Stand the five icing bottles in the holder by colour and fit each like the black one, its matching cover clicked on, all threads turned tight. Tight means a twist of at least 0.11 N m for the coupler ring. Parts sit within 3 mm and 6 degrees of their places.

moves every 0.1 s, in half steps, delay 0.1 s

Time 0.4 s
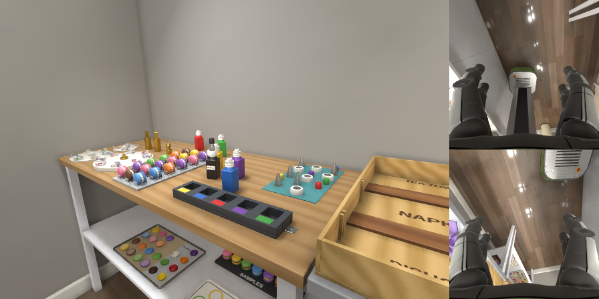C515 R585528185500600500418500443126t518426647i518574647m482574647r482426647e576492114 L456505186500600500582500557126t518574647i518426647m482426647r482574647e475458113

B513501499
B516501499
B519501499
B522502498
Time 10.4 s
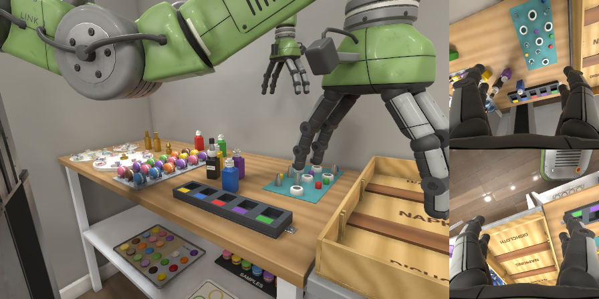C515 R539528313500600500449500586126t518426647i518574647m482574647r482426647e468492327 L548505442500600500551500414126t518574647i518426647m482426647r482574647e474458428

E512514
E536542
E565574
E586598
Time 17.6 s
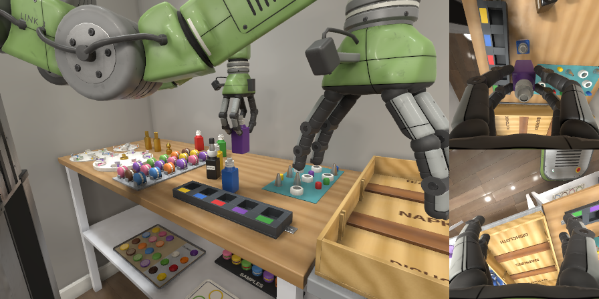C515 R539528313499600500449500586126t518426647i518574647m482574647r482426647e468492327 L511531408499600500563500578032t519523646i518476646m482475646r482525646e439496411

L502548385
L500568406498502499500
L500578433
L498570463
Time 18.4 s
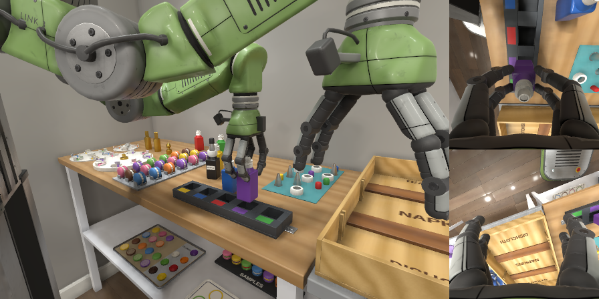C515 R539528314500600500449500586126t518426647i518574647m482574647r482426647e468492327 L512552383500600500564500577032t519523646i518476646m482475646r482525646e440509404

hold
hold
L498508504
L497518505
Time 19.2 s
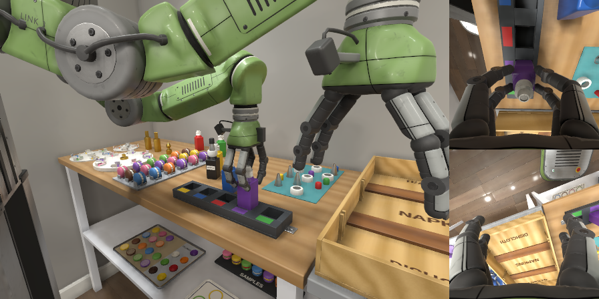C515 R539528314500600500449500586126t518426647i518574647m482574647r482426647e468492327 L512559384500600500564500577032t519523646i518476646m482475646r482525646e439511404

L497516501
L497506501
hold
hold
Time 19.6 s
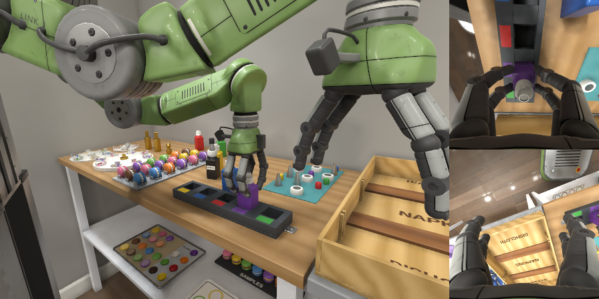C515 R539528313499600500449500586126t518426647i518574647m482574647r482426647e468492327 L512561384500600500564500577032t519524646i518475646m482475646r482525646e439512404

Lt500490497i500514496m500515496r500485496
Lt500497499i500505499m500505499r500495499
L497496501t500501500i500499500m500499500r500501500
Lt500501500i500499500m500499500r500501500
L497496501t500502500i500499500m500498500r500501500
L498492499t500502500i500498500m500498500r500502500
L498482499t500506500i500495500m500495500r500505500
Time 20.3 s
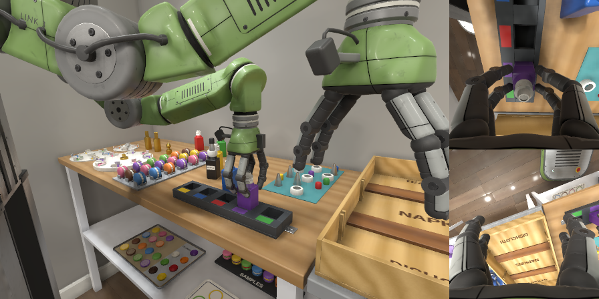C515 R539528313499600500449500586126t518426647i518574647m482574647r482426647e468492327 L512561384500600500564500577037t519526647i518473647m482473647r482527647e439512404

L496472500t500511500i500488500m500490500r500511500
L495462502t500512500i500488500m500488500r500512500
L496452509t500509500
L491434531500496500500
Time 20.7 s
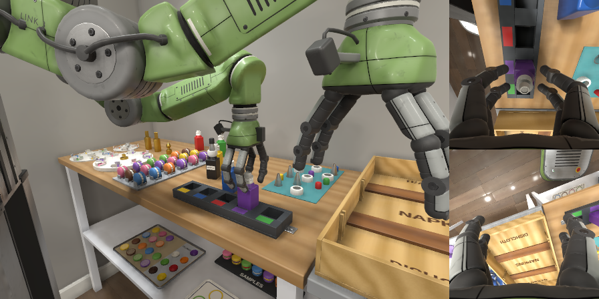C515 R539528313499600500449500586126t518426647i518574647m482574647r482426647e468492327 L512555384501600500564499577059t519537647i518463647m482463647r482538647e440510404

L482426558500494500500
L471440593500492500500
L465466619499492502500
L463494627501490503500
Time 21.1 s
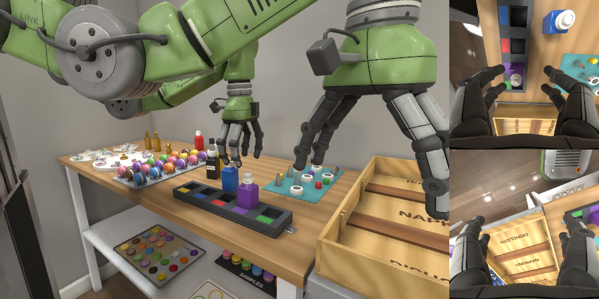C515 R539528313499600500449500586126t518426647i518574647m482574647r482426647e468492327 L508542398501600500560499580064t519540647i518460647m482460647r482540647e435506411

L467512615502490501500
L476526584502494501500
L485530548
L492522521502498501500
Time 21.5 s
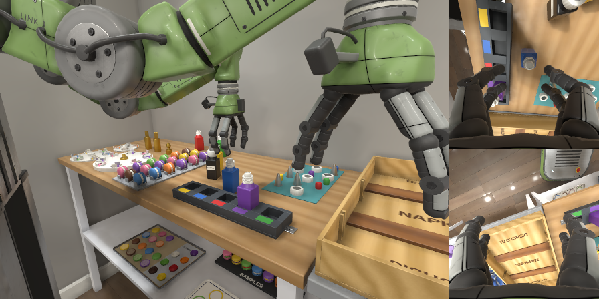C515 R539528314500600500449500586126t518426647i518574647m482574647r482426647e468492327 L503545418501600499556500583064t519540647i518460647m482460647r482540647e430508416

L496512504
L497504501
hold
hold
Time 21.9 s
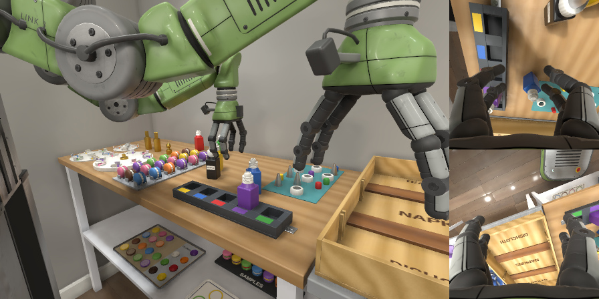C515 R539528313499600500449500586126t518426647i518574647m482574647r482426647e468492327 L503547419500600500556500583064t519540647i518460647m482460647r482540647e429509416

hold
L507496499500490500500
L521490495500474500500e522488500
Re500502500 L542484487500452500500e541474498
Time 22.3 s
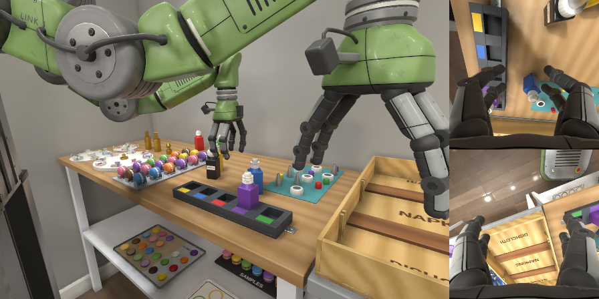C515 R539528314500600500449500586126t518426647i518574647m482574647r482426647e468492327 L504547419500600500552500586064t519540647i518460647m482460647r482540647e431508416

L557480484500434500500
L564484483500426500500
L559494485500432500500
L539508488499452497500
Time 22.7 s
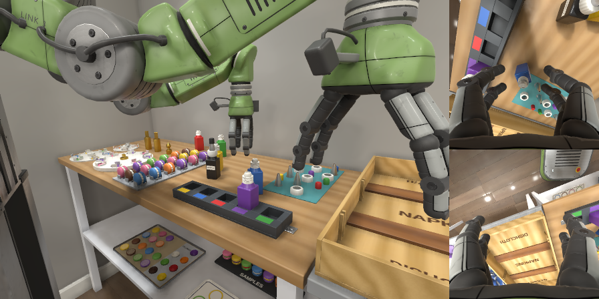C515 R539528314500600500449500586126t518426647i518574647m482574647r482426647e468493327 L516544416499600500508500600064t519540647i518460647m482460647r482540647e444504415

L519518494499474497500
L503516499
L497508501501496498500
hold
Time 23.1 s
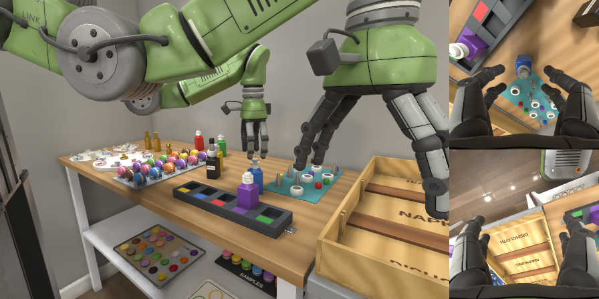C515 R539528314500600500449500586126t518426647i518574647m482574647r482426647e468493327 L520547415500600500491500600064t519540647i518460647m482460647r482540647e446506415

L497500501500500500500
hold
hold
L500508500t500497500i500503500m500503500r500497500
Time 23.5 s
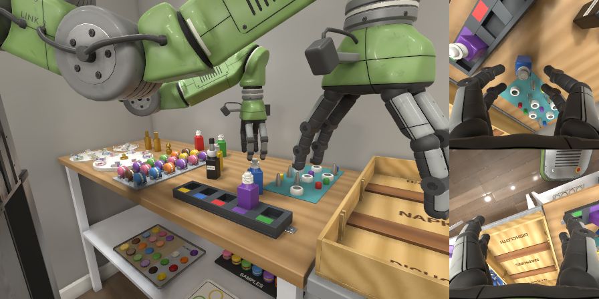C515 R539528313499600500449500586126t518426647i518574647m482574647r482426647e468493327 L520548415500600500491500600064t519540647i518460647m482460647r482540647e446506415

L503518499t500495500i500505500m500505500r500495500
L503530499498500499500
L504538500t500495500i500505500m500505500r500495500
L502544501t500495500i500505500m500505500r500495500
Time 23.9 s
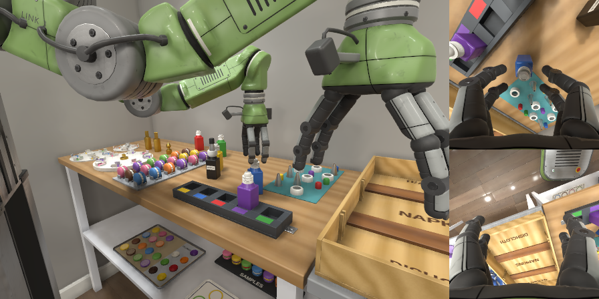C515 R539528313500600500449500586126t518426647i518574647m482574647r482426647e468493327 L521552415499600500491500600056t519536647i518464647m482464647r482536647e446508415

L500542500t500495500i500505500m500505500r500495500
L496536500t500495500i500505500m500505500r500495500
L496526500t500495500i500505500m500505500r500495500
L497516501t500495500i500505500m500506500r500494500
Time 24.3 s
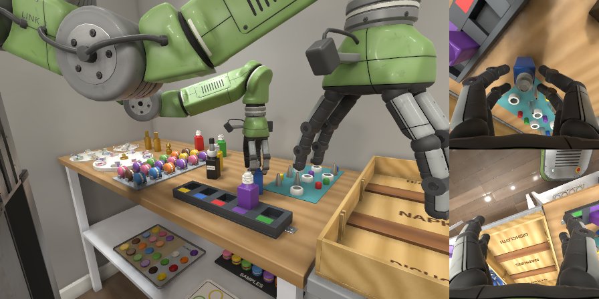C515 R539528314499600500449500586126t518426647i518574647m482574647r482426647e468493327 L522561415500600499491500600044t519530647i518470647m482469647r482531647e445510415

L497510501t500495500i500505500m500506500r500494500
Lt500495500i500505500m500506500r500494500
Lt500499500i500501500m500501500r500499500
Lt500494498i500509497m500508497r500491497
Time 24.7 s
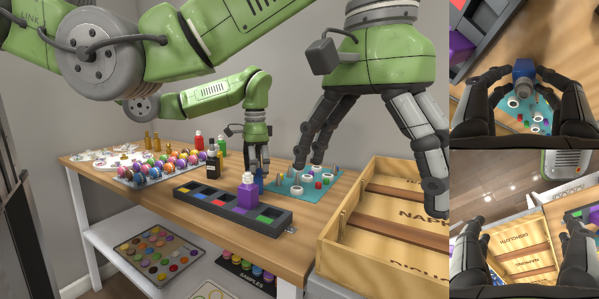C515 R539528313499600500449500586126t518426647i518574647m482574647r482426647e468493327 L522563415500600500491500600037t519526647i518473647m482474647r482526647e445510415

Lt500489496i500516495m500516495r500484495
Lt500485495i500521493m500521493r500479493
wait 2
L497482501
L497462501
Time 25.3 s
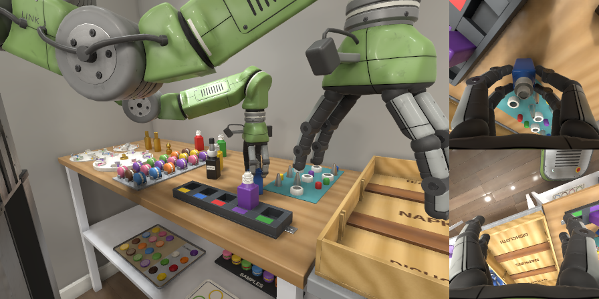C515 R539528313499600500449500586126t518426647i518574647m482574647r482426647e468493327 L521563415500600500491500600034t519524646i518474646m482475646r482525646e445510415

L496428500501502498500
L490404497500506500500
L480390495500512500500
L470392492500518500500
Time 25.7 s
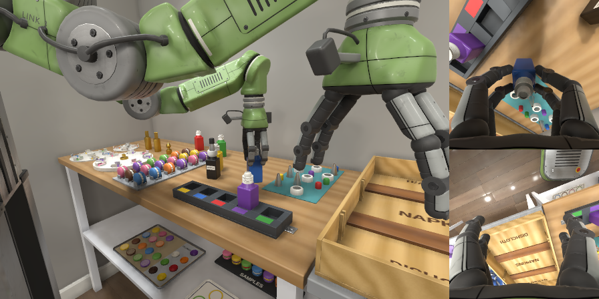C515 R539528314499600500449500586126t518426647i518574647m482574647r482426647e468492327 L521547414500600500493500600034t519524646i518474646m482476646r482525646e446505414

L453418487500528500500
L437450484499540502500
L412480479501554503500
L397500473502564501500
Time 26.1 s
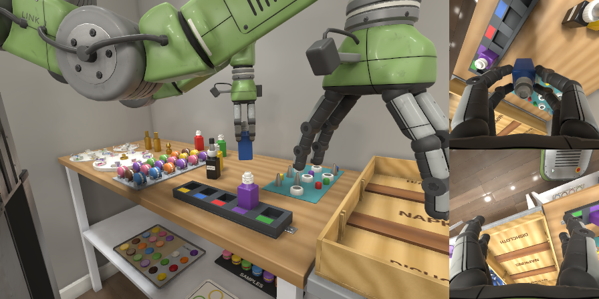C515 R539528313499600500449500586126t518426647i518574647m482574647r482426647e468492327 L510533412501600500516500599034t519524646i518474646m482476646r482525646e436499413

L395524472502566501500
L405548475499562502500
L428570482499546502500
L454582488499528502500
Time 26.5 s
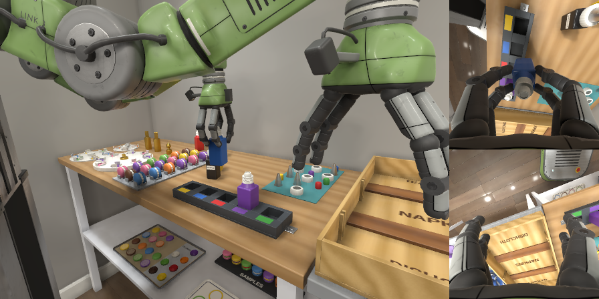C515 R538528313499600500449500586126t518426647i518574647m482574647r482426647e468492327 L491539406501600500557500582034t519524646i518474646m482476646r482525646e417505413

L478570496501514503500
L492548498
L496524498
L496508498
